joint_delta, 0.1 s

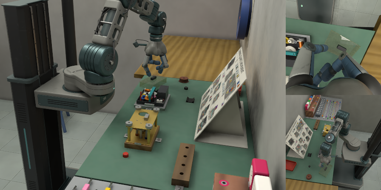R joints 38 -108 25 97 0 58 16, 327 278 82, 0 -1 -100, 59 81 -1, 51, tips 0 -35 158, -23 0 98, 0 35 158, -21 0 124. Torso joints 534. Base. Camera 650 -1205 617, -23 89 -40, 97 26 2

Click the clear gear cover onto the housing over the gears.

R462509514491501494402499t500499500i500500500m500500500r500500500 T499 B500500500
